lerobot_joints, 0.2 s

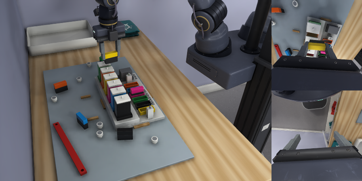R joints -57 19 -6 91 -10 86 53, 308 26 382, 0 0 -100, 0 100 0, 110. L joints 18 22 -74 98 24 57 81, 153 605 179, 1 0 -100, -4 -100 0, 51. Torso joints 562. Base. Camera -651 952 644, 70 -40 -59, -50 -87 0
{"right_j1.pos": -57.1, "right_j2.pos": 19.0, "right_j3.pos": -6.2, "right_j4.pos": 90.6, "right_j5.pos": -10.4, "right_j6.pos": 86.5, "right_j7.pos": 53.1, "right_grip.pos": 100, "left_j1.pos": 17.9, "left_j2.pos": 22.0, "left_j3.pos": -73.7, "left_j4.pos": 98.0, "left_j5.pos": 24.5, "left_j6.pos": 56.9, "left_j7.pos": 80.9, "left_grip.pos": 46, "t1.pos": 562.1, "forward.pos": 0.0, "left.pos": 0.0, "turn_left.pos": 0.0}

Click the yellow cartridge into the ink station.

{"right_j1.pos": -57.1, "right_j2.pos": 18.9, "right_j3.pos": -6.2, "right_j4.pos": 90.7, "right_j5.pos": -10.5, "right_j6.pos": 86.4, "right_j7.pos": 53.1, "right_grip.pos": 100, "left_j1.pos": 21.1, "left_j2.pos": 16.6, "left_j3.pos": -75.5, "left_j4.pos": 102.6, "left_j5.pos": 21.4, "left_j6.pos": 54.2, "left_j7.pos": 73.2, "left_grip.pos": 36, "t1.pos": 562.1, "forward.pos": 0.1, "left.pos": 0.0, "turn_left.pos": 0.0}
